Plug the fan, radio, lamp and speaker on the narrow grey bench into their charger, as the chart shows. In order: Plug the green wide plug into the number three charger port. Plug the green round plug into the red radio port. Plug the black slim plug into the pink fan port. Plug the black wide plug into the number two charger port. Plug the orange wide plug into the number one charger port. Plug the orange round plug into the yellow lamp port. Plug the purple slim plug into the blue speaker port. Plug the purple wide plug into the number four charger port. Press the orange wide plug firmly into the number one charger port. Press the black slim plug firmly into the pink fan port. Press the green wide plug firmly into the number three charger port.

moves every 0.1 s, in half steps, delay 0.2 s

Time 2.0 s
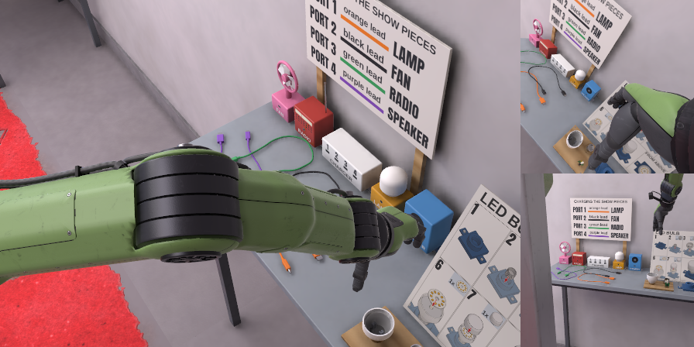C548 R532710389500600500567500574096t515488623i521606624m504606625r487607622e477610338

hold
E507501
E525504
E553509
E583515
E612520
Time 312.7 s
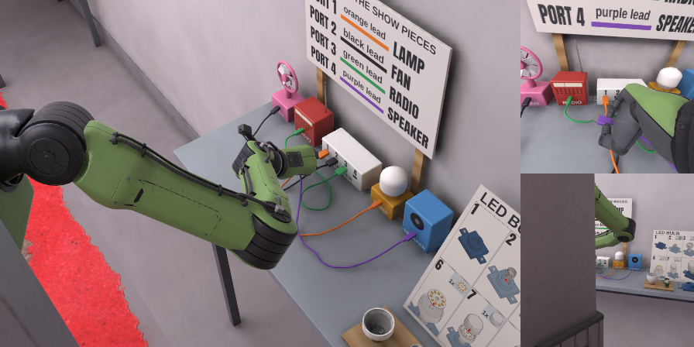C548 R500773499492586550598496522005t518532606i518560608m507545564r490543556e486707401

hold
hold
R508498488498514501500
R519498479498532501500t500505497i501493496
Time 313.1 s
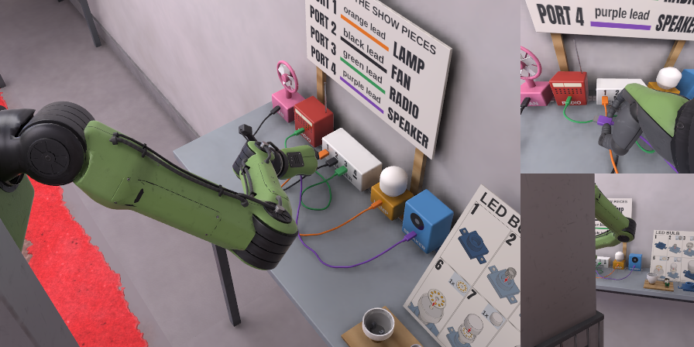C548 R501774499492587550598496522005t518532606i518560608m507545564r490543556e486707401

R527498473498546501500t500506497
R532498469498556501500i501492496m500500499
R531498468498560501500t500508496i502490495
R531498468500560500500t500510495i502489494
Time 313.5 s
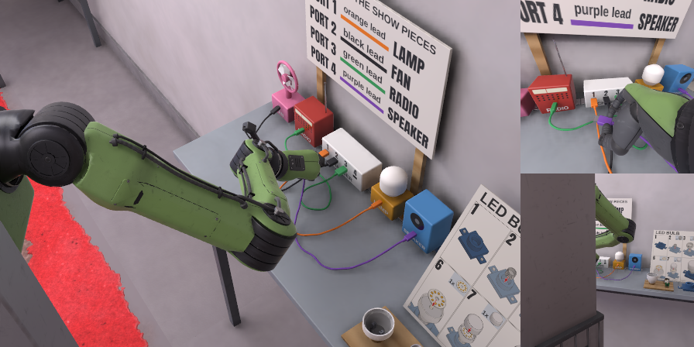C548 R506773494504587549600498496005t518532606i518560608m507545564r490543556e484709402

R530498471500560500500t501511494i503487493
R528498475500560500500t501513494i503486492
R528498475502560499500t502514493i503485491
R528496475500560497500t501512494i500487492
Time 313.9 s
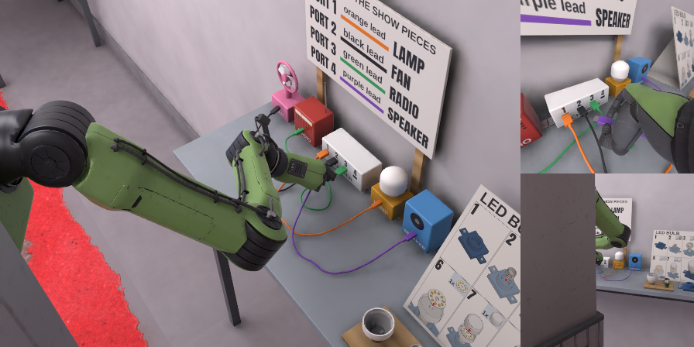C548 R513773487524587543588498453005t518533606i520560608m507545563r490543556e479716408

R531500478499556498500t501511494i500488493
R533506487499548498500t501512493i503487492
R533516499501530502500t501508496i502491495
R529522508t500506497i501493496
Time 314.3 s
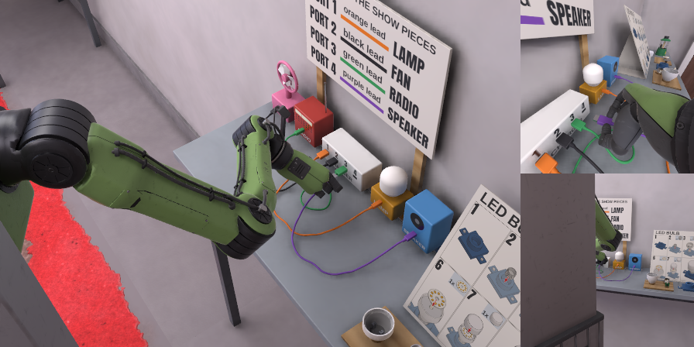C548 R520773482541587529561498421005t518532607i518560608m507545563r490543556e475719419

R518516506501502502500i500492495
Ri501493496
hold
hold
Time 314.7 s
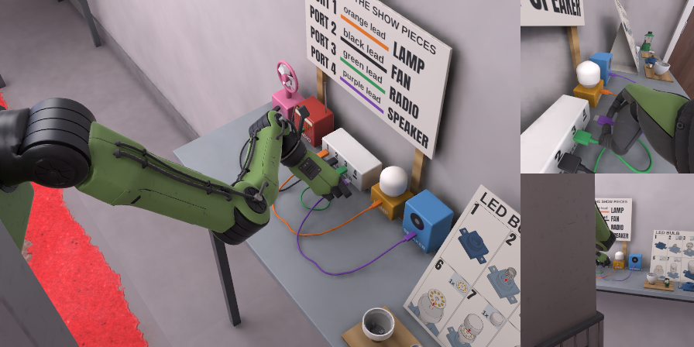C548 R525777483542587526553500415005t518532607i518560608m507545563r490543556e474719423

hold
hold
hold
hold
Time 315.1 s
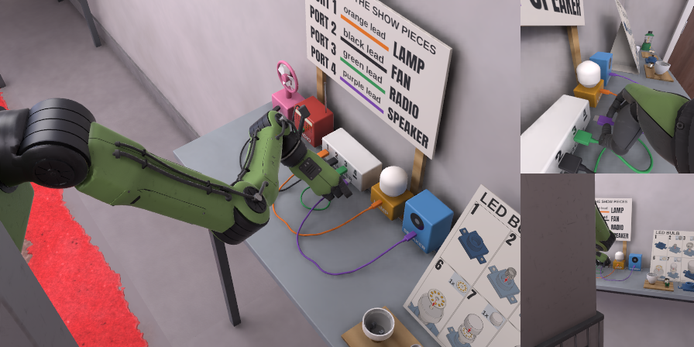C548 R525777483542587526553500416005t517532606i518560608m507545563r490543556e474719423

hold
R498498501500500500500
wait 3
R507502509495500504500
R515504516492502509500
R514502514
R509500508
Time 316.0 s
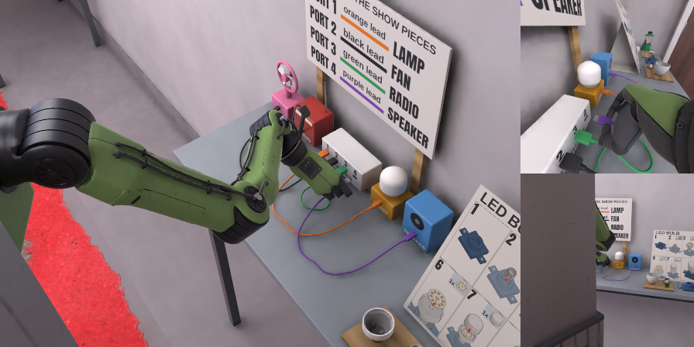C548 R526777484540588524553499415005t517532606i518560608m507545563r490543556e473719427

hold
hold
hold
R500500500
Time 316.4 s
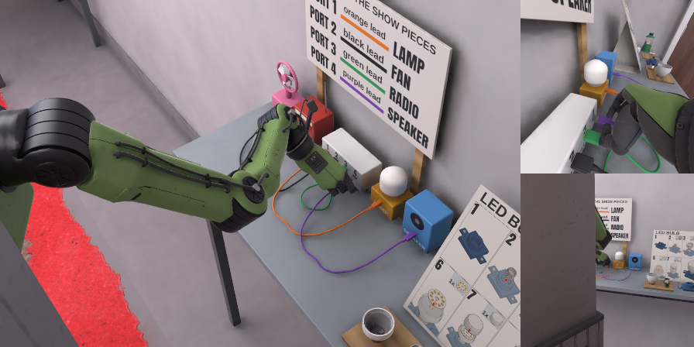C548 R527777486538589523553499415005t517532606i518560608m507545563r490543556e473719429

hold
hold
R502500499
R503500500
R504500502498500501500
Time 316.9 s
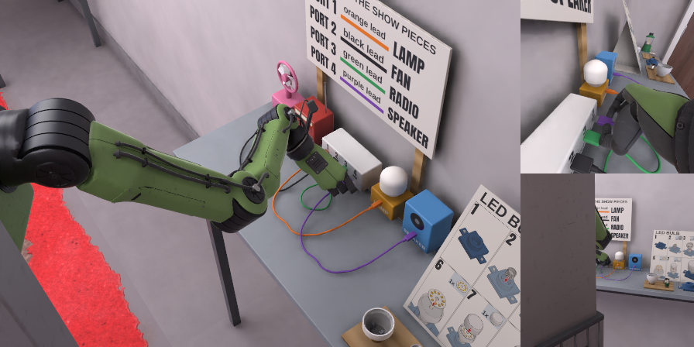C548 R527777486539589523553499415005t517532606i518560608m507545563r490543556e473719428

R505500503t501507497i501492496
R505500503t502508496i502491495
R505500506t502509496i502489495
R506502508501500502500t503511495i503488494
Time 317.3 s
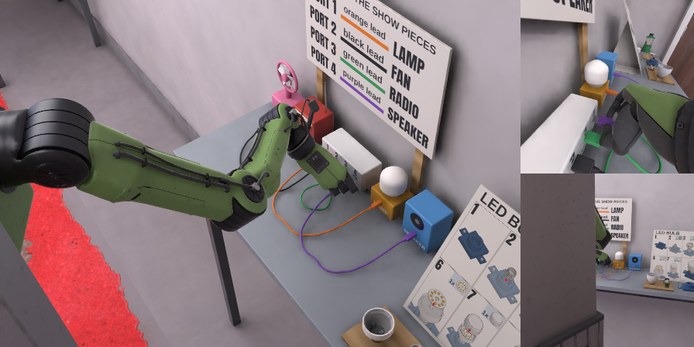C548 R528777486538590522553498415005t516533606i518560608m507545563r490543556e473718429

R507502509t503512494i502486492
R509502511t504513494i502484491
R512500511t504514493i502483490
R510500510500498503500
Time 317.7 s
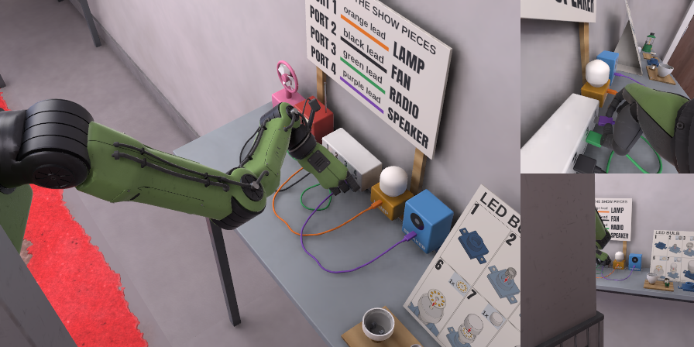C548 R528777487537590523553499415004t515534605i518561609m507545563r490543556e473718431

R512500511
hold
hold
hold
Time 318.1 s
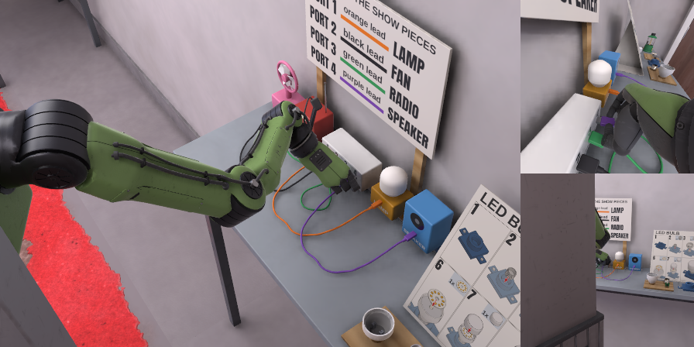C548 R529777487536590522554499416004t514534605i518561609m507545563r490543556e473718432

hold
hold
hold
hold
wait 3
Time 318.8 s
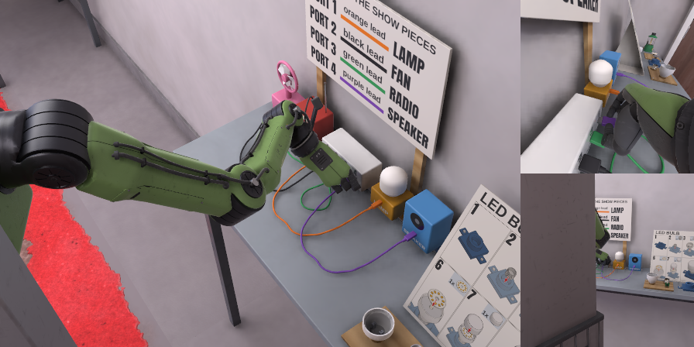C548 R529777488536590522554499416004t514534605i518561609m507545563r490543556e473718432

hold
R502500503500500500500
R500500500
R500500500
R499500498498504501500
R498500497502510499500
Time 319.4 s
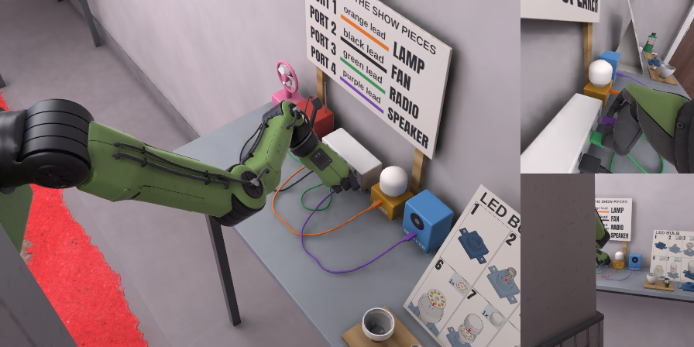C548 R529777488537590522554499416004t515534605i518561609m507545563r490543556e473718431

R499502496503514498500
R499502496t502510496i503486492
Rt502511495i503485491
Rt502513494i504484490
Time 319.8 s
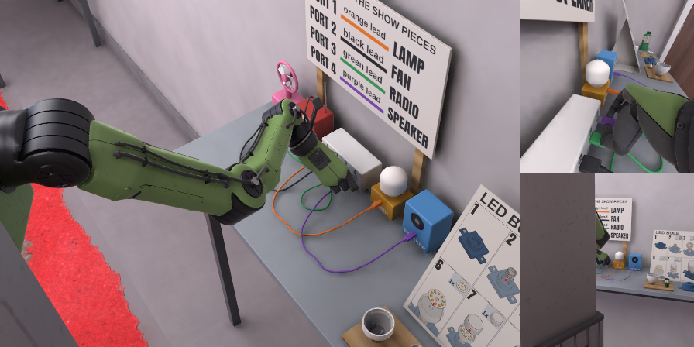C548 R529777487539590521548500412004t516533606i518561609m507545563r490543556e473718433

R500500497500500500500t502515492i503483489
hold
Rt501513493i503485490
R502500499t500508496i502489493m500501499r500500499
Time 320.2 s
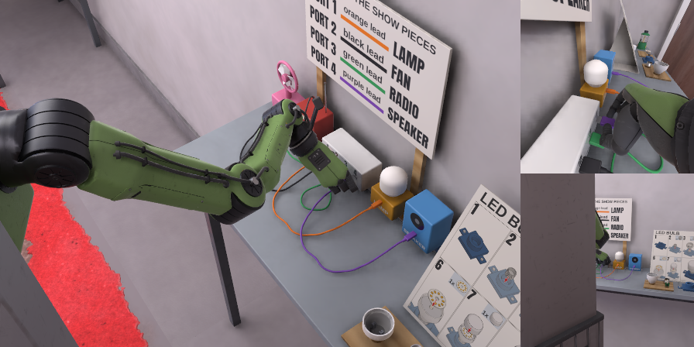C548 R529777487539590521547500412004t516533606i518560609m507545563r490543556e473718432

Rt500506497i500491495
R503500500t500507497
R504500502t501506497
Rt501508496i501489493m500500501r500500501
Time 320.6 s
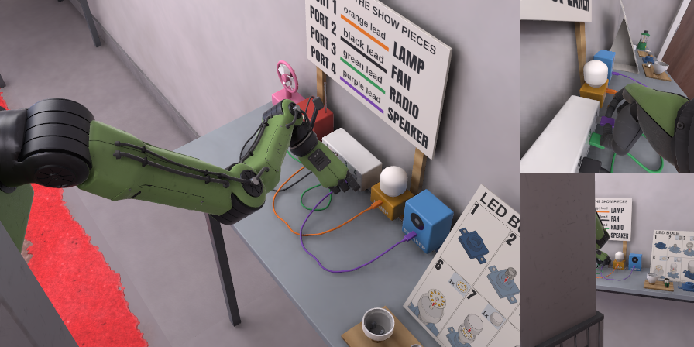C548 R529777487539590521547500412005t516533606i519560609m507546562r490543555e473718433

R504500502t502509495i502488492
R505500503t502511495i503486492
R505500503t502512494i503485491
R507500505500500500500t503514493i504483489
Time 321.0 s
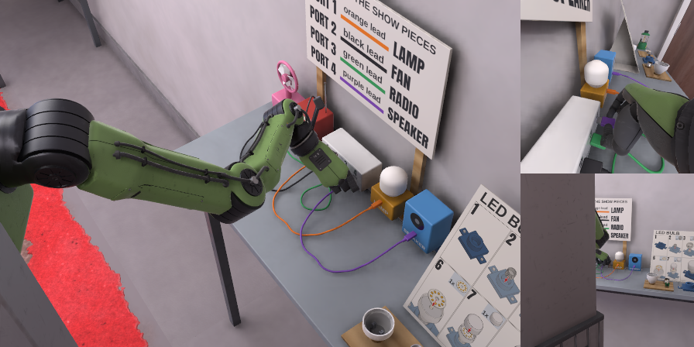C548 R529777487539590521547500412005t515533606i518561609m507546563r490543556e473718433

hold
R504500505500500500500
hold
hold
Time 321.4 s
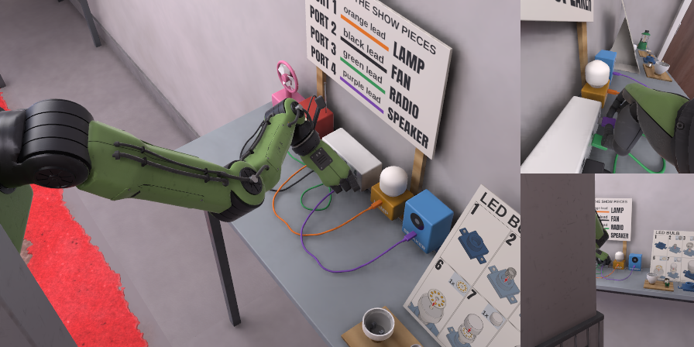C548 R530777487538590521547501412005t514534606i518561609m507546563r490543556e473717434

R504502505
R505502506
R506502508500500503500
R507502509
R507502509
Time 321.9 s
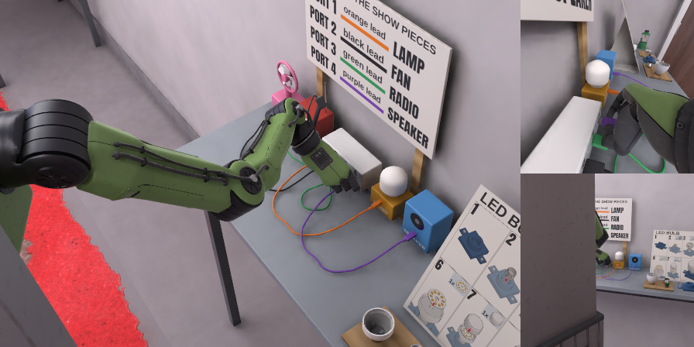C548 R530777487538590521547501412005t514534606i518561609m507546563r490543556e472717435

R507502509
hold
hold
hold
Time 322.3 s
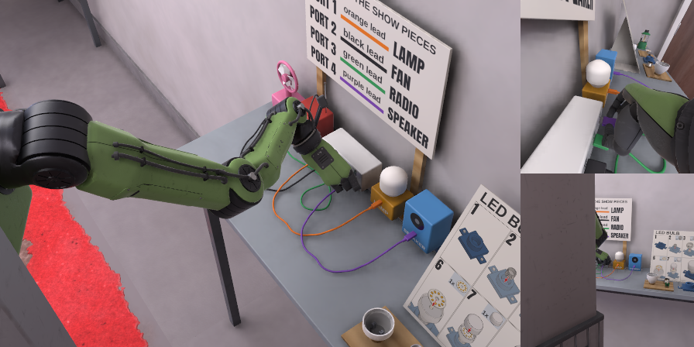C548 R530777488537591521547501412004t513534605i518561609m507546563r490543556e472717435

hold
R506500508
R507500509
hold
R507500509500498503500
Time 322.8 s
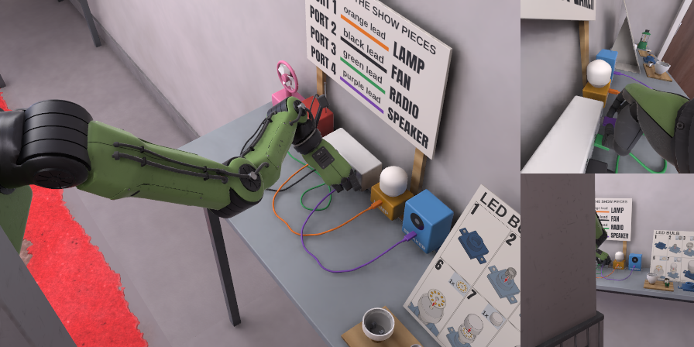C548 R530777488537591521547501412004t513534605i518561609m507546563r490543556e472717436

hold
hold
hold
R505502509505500496500t505517491i505478485
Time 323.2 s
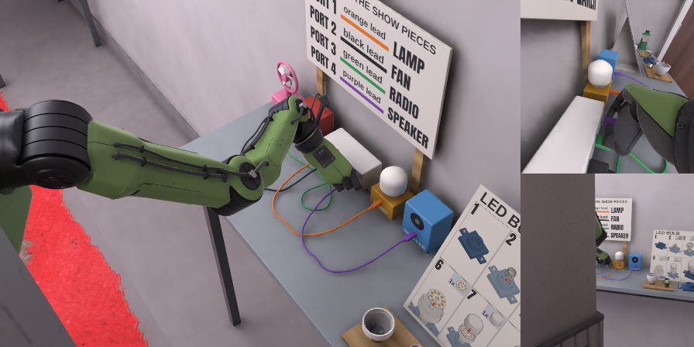C548 R531777488536591520547501412004t513534605i518561609m507546563r490543556e472716437

R505502509511500494500t505518490i505477484
R505504509511500494500
R506502511509500495500t505519490
R506502511506498498500
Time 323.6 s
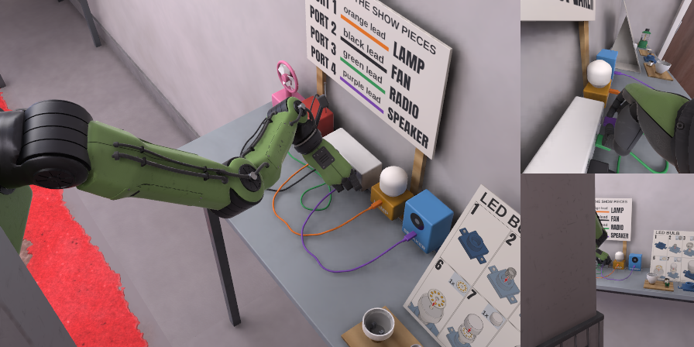C548 R531777488539589524547503412004t513534605i518562609m507546563r490543556e472717434

R507502512504498499500
hold
Rt507519490i504477485
hold
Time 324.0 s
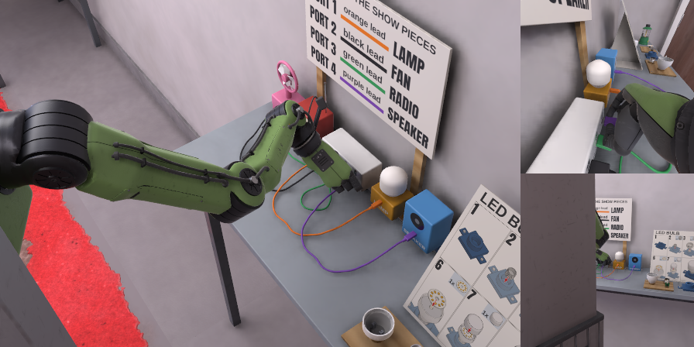C548 R531778488541587527547505412004t512535605i518562609m507546563r490543556e473717433

hold
R507502512
hold
hold
R505502509500498500500t504510495i502487493
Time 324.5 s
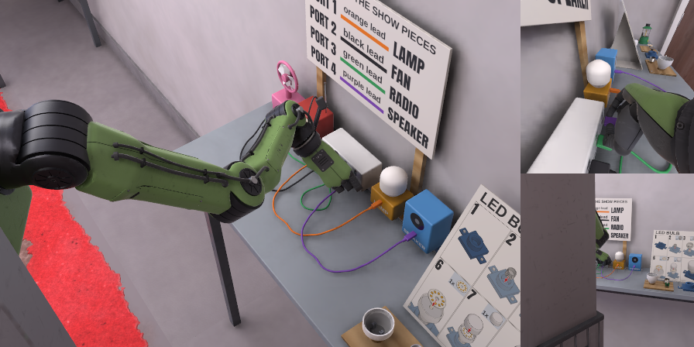C548 R531778488541587527547505412004t512535605i519562609m507546563r490543556e473717434

R502500506t500500499i500499500
R501500504500500500500t500498500i500501500
R500498503500498497500t499496502i499502500
R499496498505490493500t500495502i500502500
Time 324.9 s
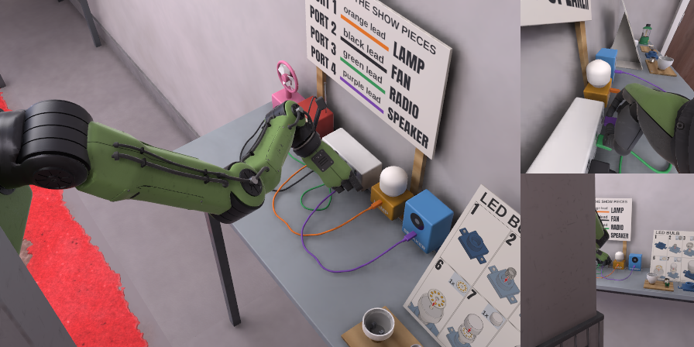C548 R531778489541587527547505412004t512536604i519563610m507546563r490543556e473717433

R497496492511484488500
R488498489511488491500t499496501i500501499
R483500485508494494500t499498500
R479502486505498496500
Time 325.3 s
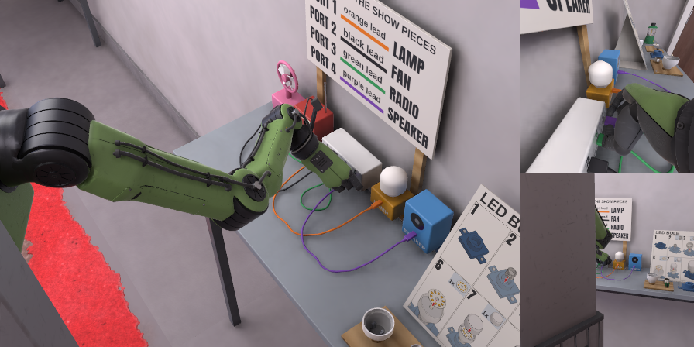C548 R530777489543583534554506416009t512531605i518565610m507546563r490543556e475718425

R480504488503500498500t501500500m500500501r500499501
R485508491t503501500m500499504r500498504
R493510495498500501500t502501500
R497508500t503500501i500499499m500498506r500499505
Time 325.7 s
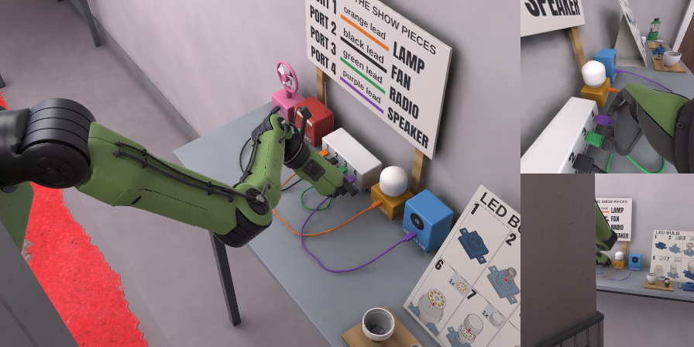C548 R527777486545581538555508417011t512530605i518566609m507546563r490543556e475719420

Rt503499501m500499505r500499505
R498500501500500500500m500500505r500499505
R500500500i500499499m500500504
hold
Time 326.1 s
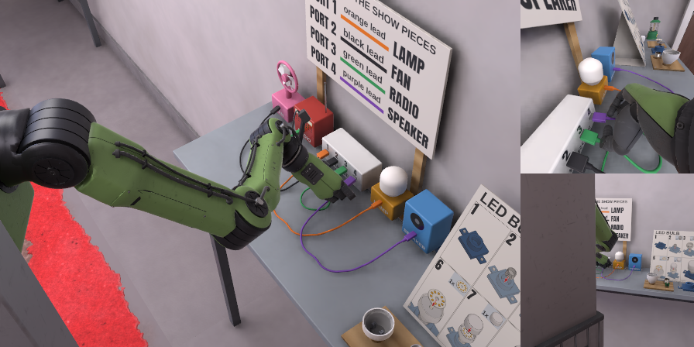C548 R526779485544582537555508417009t516530606i518565608m507544570r490541563e475719420

hold
R500502497t501501500i500499500m500500501r500500501
R502502493502500499500t501505500i500495500
hold
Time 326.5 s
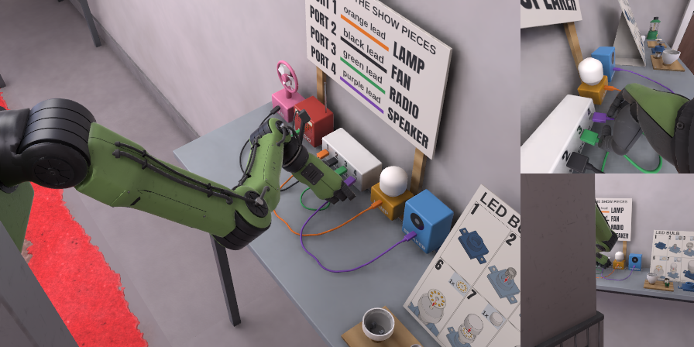C548 R526779485544582537555508417009t517530606i518565607m507543573r490540565e475719420

Ri500495500
R502500499i501495500
R503500500i501495500
R504500502t500502500i501495500
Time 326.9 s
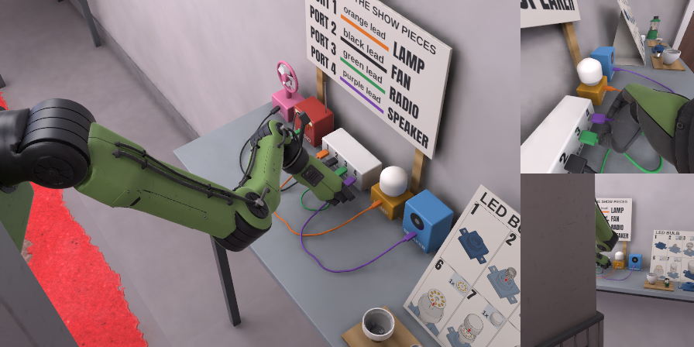C548 R526779485545581538555508417003t518534606i518560608m507543574r490540566e475719419

R503498508t500503500i501495500
R503496510498500501500t500499500i501495500
R502494516t500502498i500496498
R506496521t500507495i501492495m500500498r500500498
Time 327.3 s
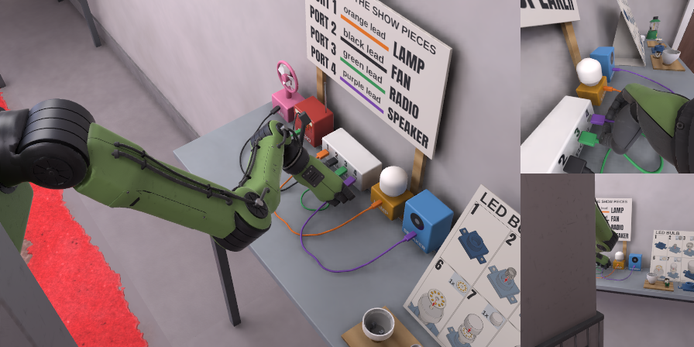C548 R527779484544581537555508417001t518534607i519557609m507544574r490540566e475719420

R510496523501498502500t501513494i502489493m500500497r500500497
R513496520t501513494i502488494m500500497
R517498518i502489495m500500497r500500497
R514498517501498502500m500500497r500500497
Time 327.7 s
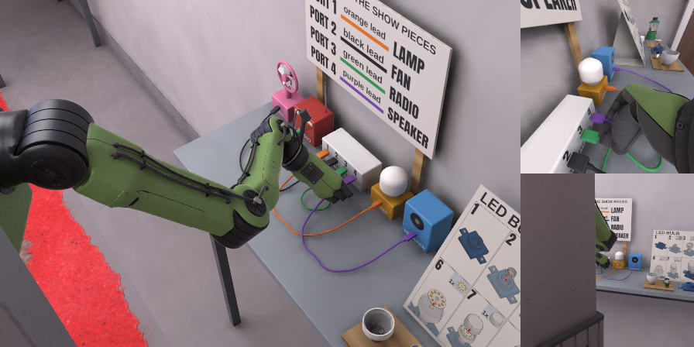C548 R527778486544582536555508417000t518538605i519554606m507544572r490540564e474719422

Rm500500497
Rm500500497r500500497
Rm500500497
Rt502509495m500500497r500501497
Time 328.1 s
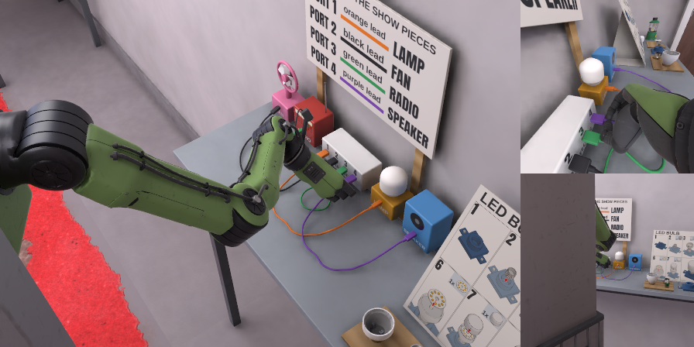C548 R527779486544583536554508416000t517539605i520554607m507544568r490540560e474719422

hold
Rm500500498
R506498511500498500500t501506496i500493496m500500501r500500501
R500500503t501499499i500500499m500500506r500499506
